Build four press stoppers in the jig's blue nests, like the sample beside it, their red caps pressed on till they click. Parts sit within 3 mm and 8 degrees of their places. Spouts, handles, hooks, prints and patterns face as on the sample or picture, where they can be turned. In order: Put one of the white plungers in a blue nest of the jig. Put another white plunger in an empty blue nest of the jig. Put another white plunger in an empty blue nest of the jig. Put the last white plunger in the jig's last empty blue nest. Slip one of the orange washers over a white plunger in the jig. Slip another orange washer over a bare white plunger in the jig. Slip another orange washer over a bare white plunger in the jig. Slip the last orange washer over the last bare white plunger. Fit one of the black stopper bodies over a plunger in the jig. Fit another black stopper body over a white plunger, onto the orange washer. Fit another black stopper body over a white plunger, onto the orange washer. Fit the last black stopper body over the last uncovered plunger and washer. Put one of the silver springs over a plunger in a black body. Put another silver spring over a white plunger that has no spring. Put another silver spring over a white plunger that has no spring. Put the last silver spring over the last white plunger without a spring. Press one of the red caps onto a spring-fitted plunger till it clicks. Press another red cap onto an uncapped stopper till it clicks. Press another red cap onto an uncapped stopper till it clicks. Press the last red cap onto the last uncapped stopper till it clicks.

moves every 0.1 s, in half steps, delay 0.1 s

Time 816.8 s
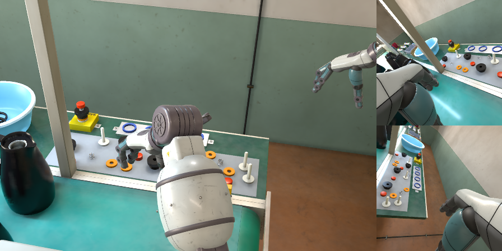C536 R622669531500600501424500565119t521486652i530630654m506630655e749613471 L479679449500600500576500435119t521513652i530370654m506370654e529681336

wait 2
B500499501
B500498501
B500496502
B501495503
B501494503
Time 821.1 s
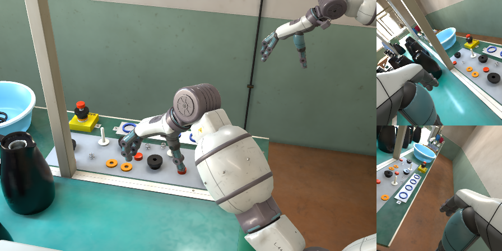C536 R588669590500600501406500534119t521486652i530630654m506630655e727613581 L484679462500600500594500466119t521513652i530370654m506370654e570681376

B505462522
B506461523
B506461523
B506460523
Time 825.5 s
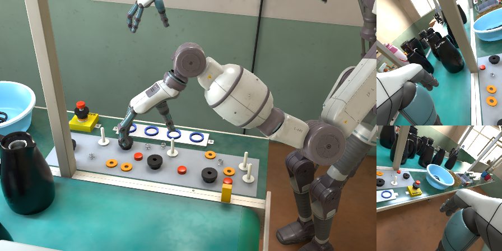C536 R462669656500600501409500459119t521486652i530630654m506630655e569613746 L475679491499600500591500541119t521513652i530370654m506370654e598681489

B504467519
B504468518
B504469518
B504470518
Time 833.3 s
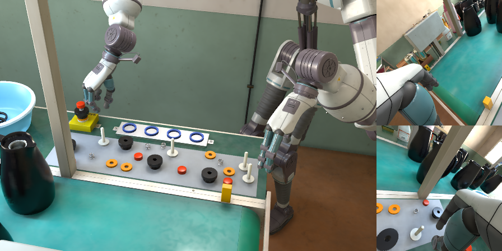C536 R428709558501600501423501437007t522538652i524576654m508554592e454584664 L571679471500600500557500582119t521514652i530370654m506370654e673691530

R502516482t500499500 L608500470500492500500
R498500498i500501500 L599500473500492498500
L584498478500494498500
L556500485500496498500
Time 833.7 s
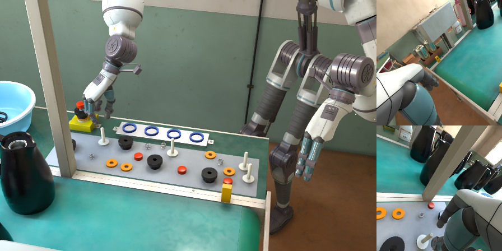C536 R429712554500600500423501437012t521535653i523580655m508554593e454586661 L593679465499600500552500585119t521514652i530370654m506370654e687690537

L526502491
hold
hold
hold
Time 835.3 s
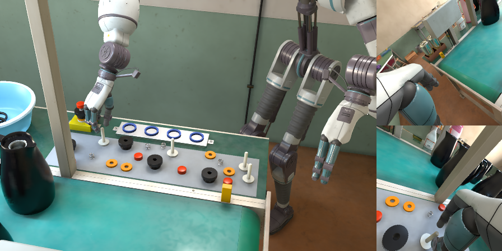C536 R429723552500600500442500418012t521535653i523581655m508554593e454594661 L598679464500600500551500586119t521514652i530370654m506370654e689690538

R500512500
R500504500t500504500i501494500
Rt500504500i501494500
Rt500504500i501494500
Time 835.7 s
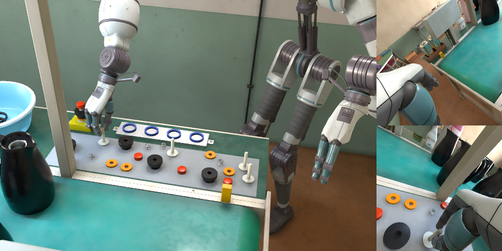C536 R428725552500600500442500418004t521540653i524574655m508554593e454595661 L598679464500600500551500586119t521514652i530370654m506370654e689690538

Rt500504500i501494500
Rt500501500i500497499
R502498500t501504499i501495498m500500497
R509478508i501495498m500499496
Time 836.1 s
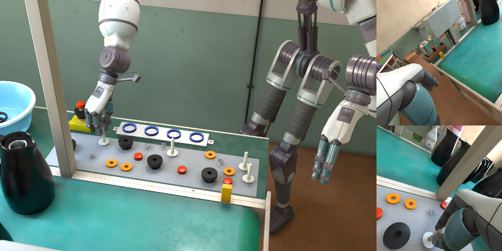C536 R429725552500600500442500418000t521541654i524570656m508554593e454595661 L598679464500600500551500586119t521514652i530370654m506370654e689690538

R519456518t501506498i501494498
R539448538500502500500m500500496
R562460557m500500496
R572476567500502500500t500505499m500500496
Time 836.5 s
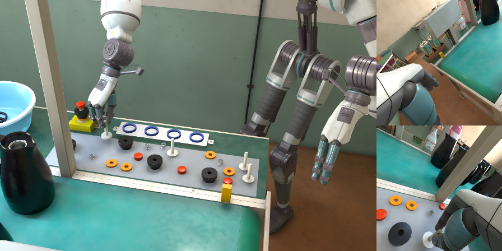C536 R435717558500600500442500419000t522542653i525570655m508554588e453589672 L598679464500600500551500586119t521514652i530370654m506370654e689690538

R573492565
R561514555500502498500m500501497
R544524537
R523520519
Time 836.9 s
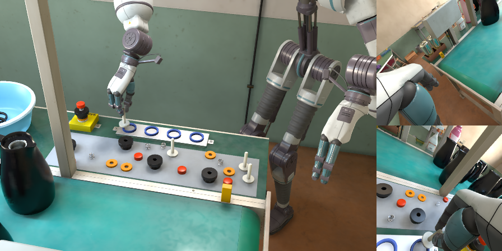C536 R448716571499600500440499420000t521542653i524570655m509554584e452593685 L598679464500600500551500586119t521514652i530370654m506370654e689690538

hold
hold
hold
R500506500
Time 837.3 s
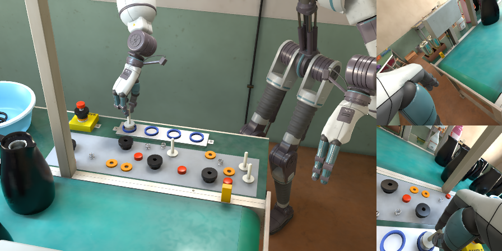C536 R450718572500600500440500420000t521542653i524570655m509554583e452593685 L598679464500600500551500586119t521514652i530370654m506370654e689690538

R498512500e498498487
R498516500e500494482
R498514500e499494484
R500510500
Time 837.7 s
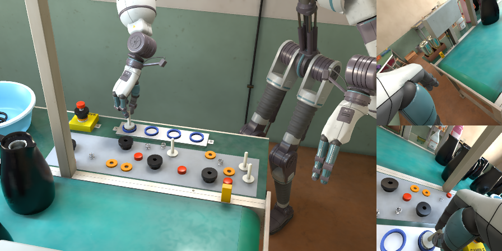C536 R450720572500600500441500420000t521542653i524570655m509554583e452592682 L598679464500600500551500586119t521514652i530370654m506370654e689690538

R502514502t501504499i501496499
R500506500t500501500i500499500
R498504500t500499500i500501500
hold
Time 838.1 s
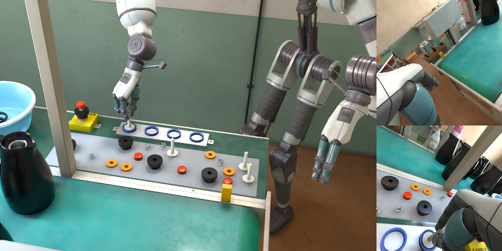C536 R450722572500600500441500420000t521542653i524571655m509554583e452594682 L598679464500600500551500586119t521514652i530370654m506370654e689690538

Rt500499500i500501500
Rt500499500i500501500
Rt500497500i499503500
Rt500494500i499508500m500500503
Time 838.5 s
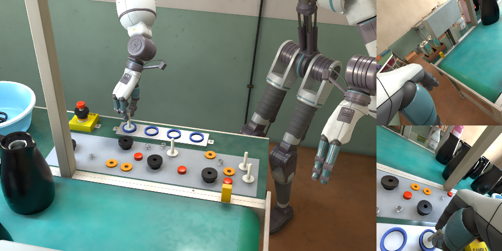C536 R450722572500600500441500420003t521540653i524572655m509554583e452594682 L598679464500600500551500586119t521514652i530370654m506370654e689690538

Rt501494500i499509500
hold
Rt500499500m500500503
R500496500
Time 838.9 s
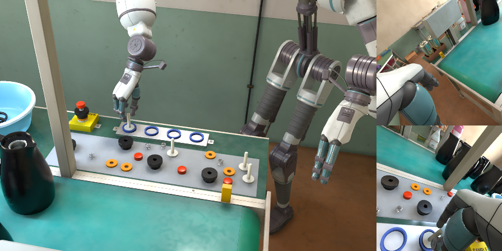C536 R450722572500600500441500420013t521534653i523581655m509554587e452594682 L598679464500600500551500586119t521514652i530370654m506370654e689690538

R500474500m500500503
R502446502m500500503
R508424520
R516420542m500500503
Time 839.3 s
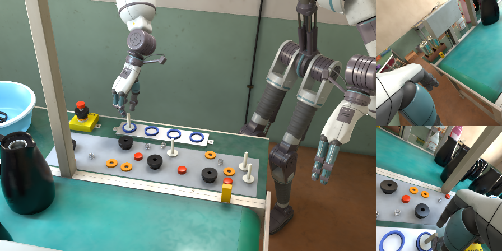C536 R450713574500600500441500420013t521535653i523581655m509554590e453587686 L598679464500600500551500586119t521514652i530370654m506370654e689690538

R522428563
R528440577m500500502
R530452585
R531458590
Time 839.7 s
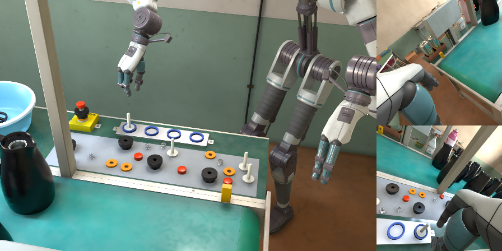C536 R455699589499600499440499420013t521535653i523581655m509554593e456578705 L598679464500600500551500586119t521514652i530370654m506370654e689690538

R533466592
R533474590
R530490577
R523504560
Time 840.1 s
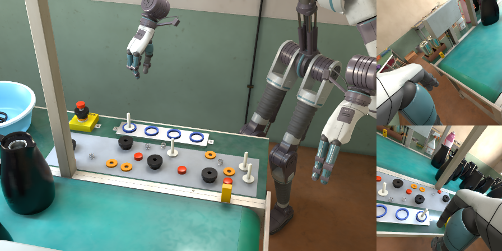C536 R461693607499600499440499420013t521535653i523581655m509554593e463579727 L598679464500600500551500586119t521514652i530370654m506370654e689690538

R512510533
hold
hold
hold
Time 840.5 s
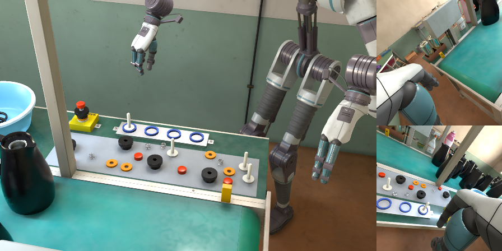C536 R463695612500600500441500420013t521535653i523581655m509554593e465580731 L598679464500600500551500586119t521514652i530370654m506370654e689690538

hold
R500498502
R497498505
R495498507
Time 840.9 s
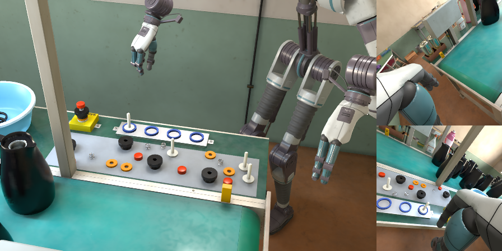C536 R463694612500600500440500420013t521535653i523581655m509554593e465580732 L598679464500600500551500586119t521514652i530370654m506370654e689690538

R492498511502502502500
R489496514502504502500
R486494518502504502500e508492512
R484494521502504502500e509492514
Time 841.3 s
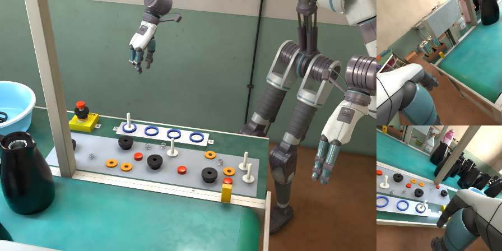C536 R460694615498600501439500421013t521535653i523581655m509554593e467580734 L598679464500600500551500586119t521514652i530370654m506370654e689690538

R483494525501506504500e512496521
R482494529501508504500
R482490531503508505500
R481492533503508505500e515498525
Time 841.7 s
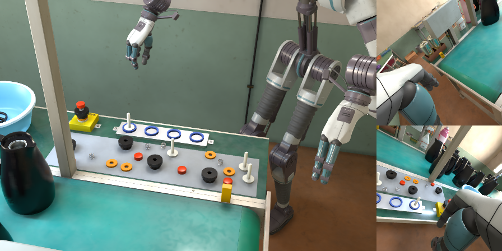C536 R456692621496600502435499424013t521535653i523581655m509554593e470580740 L598679464500600500551500586119t521514652i530370654m506370654e689690538

R481492535503508505500e519498528 Le502496502
R479492535503508505500e520500531
R482496537504508503500e522508533
R482492537502508502500e526510536
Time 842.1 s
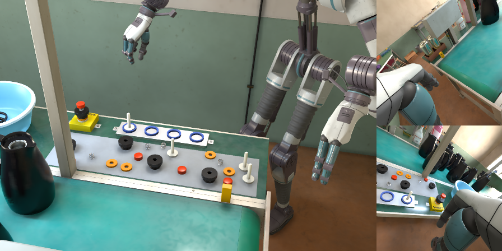C536 R452690628493600504431498428013t521535653i523581655m509554593e474580747 L598679464500600500551500586119t521514652i530370654m506370654e689690538

R486492538502510502500e526514536
R488496538502510502500e526514536
R489496535501510504500
R491500533502510502500
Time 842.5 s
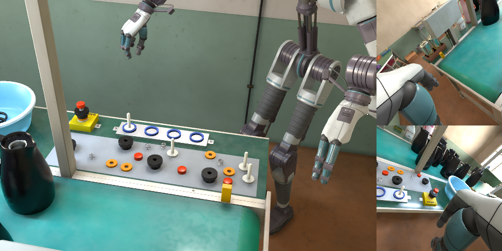C536 R449689636491599505426497433013t521535653i523581655m509554593e480584755 L598679464500600500551500586119t521514652i530370654m506370654e689690538

R496502532502510500500e524524531
R498502528502508500500
R502504523502508500500
R506508520500506500500e518540524
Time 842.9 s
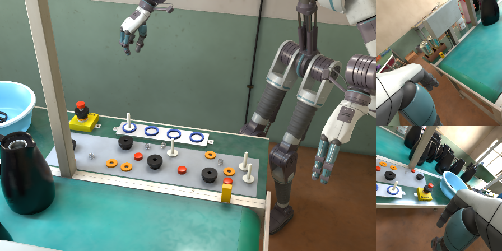C536 R448690643491599507422497438013t521535653i523581655m509554593e485591762 L598679464500600500551500586119t521514652i530370654m506370654e689690538

R507506514500506498500e517542526
R511508508498506498500e517546520
R514512503498504498500e515548515
R515508497498504498500e516550513
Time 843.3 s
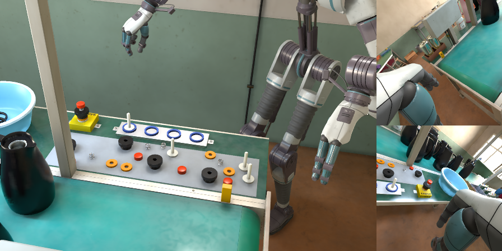C536 R450692644493600506419498441013t521535653i523581655m509554593e489601766 L598679464500600500551500586119t521514652i530370654m506370654e689690538

R518510493499502496500e513552507
R521512486499500496500e508552502
R520508480496500497500e506552499
R526512472496498497500e505562495
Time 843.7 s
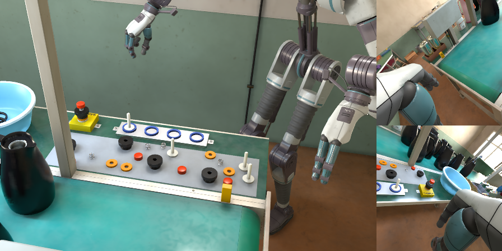C536 R454693642495600504418499442013t521535653i523581655m509554593e490611767 L598678464500600500551500586119t521514652i530370654m506370654e689690538

R529516469497496495500e500560490
R525506468499496496500e496552487
R525506464499496496500e493552482
R526502462498494498500e492548478
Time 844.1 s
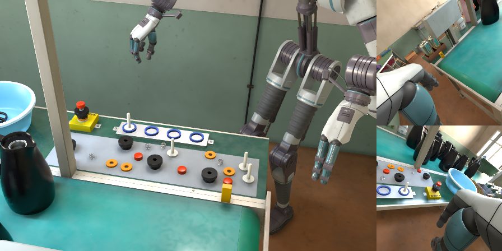C536 R460696635498600503420500440013t521535653i523581655m509554593e490623764 L598679464500600500551500586119t521514652i530370654m506370654e689690538

R528502461496494497500e492544478
R529502459496492497500e491542476
R527500458498492498500e487540471
R527498458498492498500e485536471
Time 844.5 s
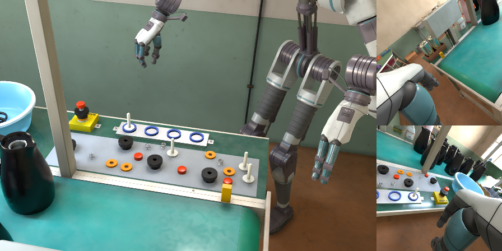C536 R466696627500600501423501436013t521535653i523581655m509554593e488632759 L598679464500600500551500586119t521514652i530370654m506370654e689690538

R527496458498492498500e485532471
R526496462498492500500e485528471
R524492462498492500500e485524471
R525496464500492500500e484524468
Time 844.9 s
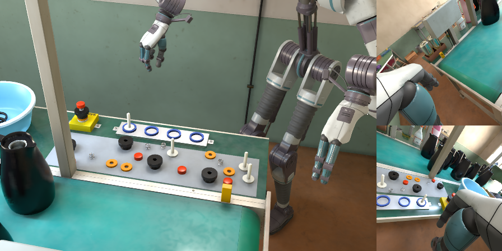C536 R472695619501600500427501431013t521535653i523581655m509554593e485639753 L598679464500600500551500586119t521514652i530370654m506370654e689690538

R521492467500492500500e485520471
R520494469500492500500e487516475
R518494473500492500500e488514477
R517492475498492500500e490512478
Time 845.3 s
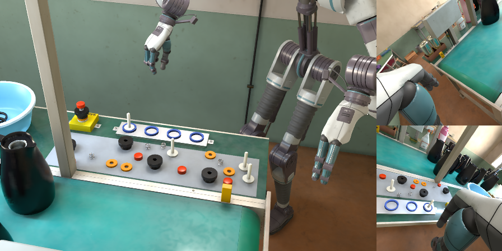C536 R476693612500600500431500427013t521535653i523581655m509554593e482642746 L598679464500600500551500586119t521514652i530370654m506370654e689690538

R516496479498494500500e489510482
R514494482500496500500e489506482
R509494485500496500500e493506484
R509496487500496500500e494504489
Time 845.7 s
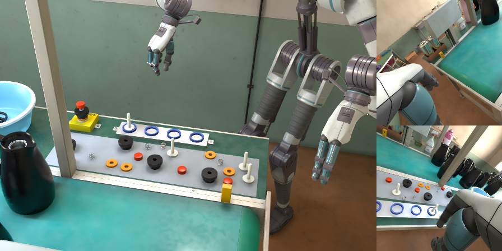C536 R479692608500600500434500425013t521535653i523581655m509554593e480644743 L598679464500600500551500586119t521514652i530370654m506370654e689690538

R508500491
R503496495500498502500
hold
R500500500
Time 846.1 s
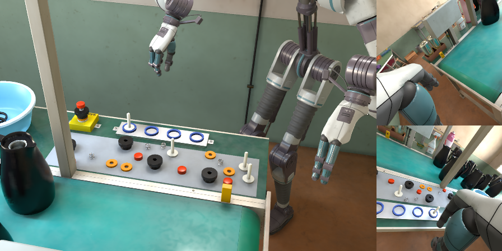C536 R480692607500600500435500424013t521535653i523581655m509554593e479645741 L598679464500600500551500586119t521514652i530370654m506370654e689690538

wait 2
R521496478500500498500
R544494452
R563502427
R574510415e492588384
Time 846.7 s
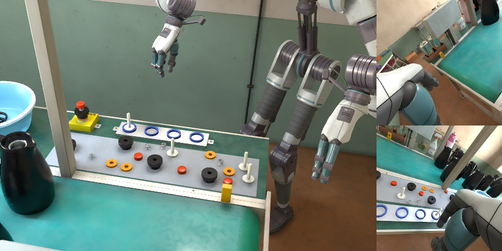C536 R486691601501600500435500424013t521535653i523581655m509554593e478655730 L598679464500600500551500586119t521514652i530370654m506370654e689690538

R579514412
R578514414
R578520414
R578520414e521564376
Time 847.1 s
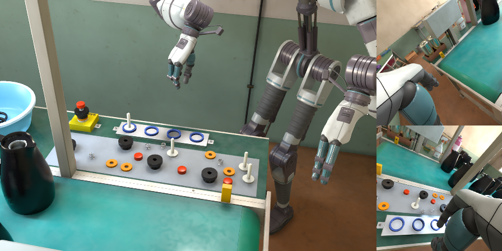C536 R502695582501600500435501424013t521535653i523581655m509554593e480673703 L598679464500600500551500586119t521514652i530370654m506370654e689690538

R578522414e524554380
R578522414e531550384
R576524415e537546387
R576522415e540540392
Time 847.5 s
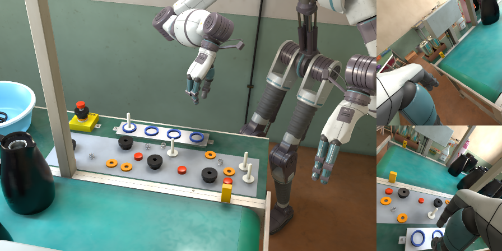C536 R519700564501600500435501424013t521535653i523581655m509554593e487684678 L598679464500600500551500586119t521514652i530370654m506370654e689690538

R578524416e545534397
R578526416e548528399
R576528415e551524406
R576528415e553522408
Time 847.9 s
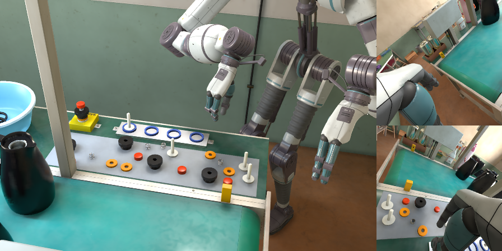C536 R536705546501600501435501424013t521535653i523581655m509554593e497690656 L598679464500600500551500586119t521514652i530370654m506370654e689690538

R576530417e556518413
R573534421e556514421
R562534433e549510438
R547532448
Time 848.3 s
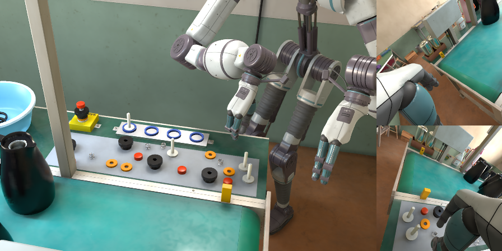C536 R551712529500600501435501424013t521535653i523581655m509554593e509693639 L598679464500600500551500586119t521514652i530370654m506370654e689690538

R526522472
hold
R498500502
hold
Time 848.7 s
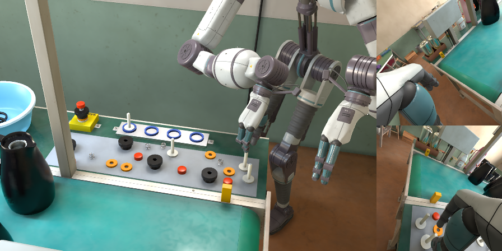C536 R556715524500600500435501424013t521535653i523581655m509554593e512694636 L598679464500600500551500586119t521514652i530370654m506370654e689690538

hold
hold
R494508499
R488516498
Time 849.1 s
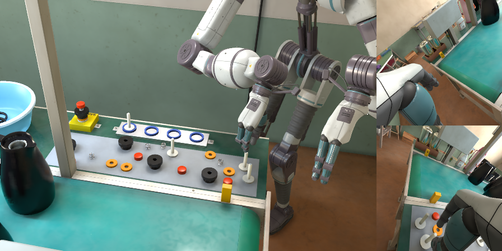C536 R556715524501600500435500424013t521535653i523581655m509554593e512694637 L598679464500600500551500586119t521514652i530370654m506370654e689690538

R490526498
R496530499
R502532500
R502528498t500502500i500496500
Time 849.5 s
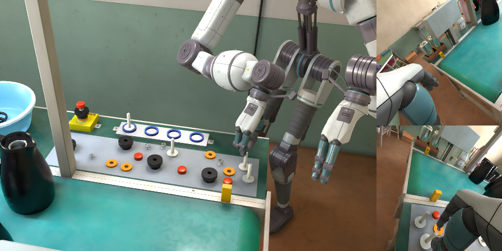C536 R554721524501600500435501424013t521535653i523581655m509554593e513695639 L598679464500600500551500586119t521514652i530370654m506370654e689690538

R500520500t500506500i500493500
R498510500
R500504500t500505500i501493500
Rt500505500i501493500e494496499
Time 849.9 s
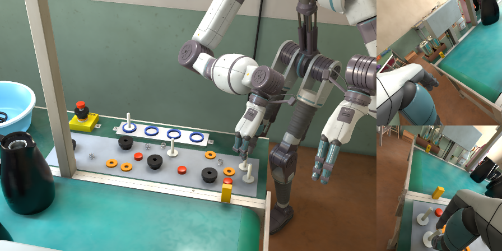C536 R555725524501600500435501424004t521540653i524575655m509554593e513696640 L598679464500600500551500586119t521514652i530370654m506370654e689690538

Rt500505500i501493500
Rt500505500i501494500
Rt501503499i501495498m500500499
R498496502t501505498i501494497m500500496
